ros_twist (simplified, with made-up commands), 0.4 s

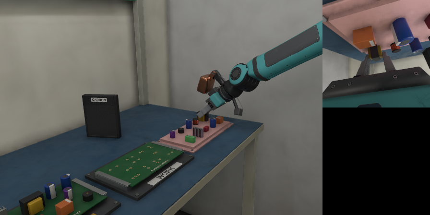R 674 -262 45, 70 -18 -69, 26 97 0, 35. Camera 420 795 391, 36 -89 -28, -93 -37 -4

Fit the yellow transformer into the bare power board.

twist: {linear: {x: 0.000, y: 0.001, z: 0.020}, angular: {x: 0.00, y: 0.01, z: 0.00}}
gripper: {position: 0.029}
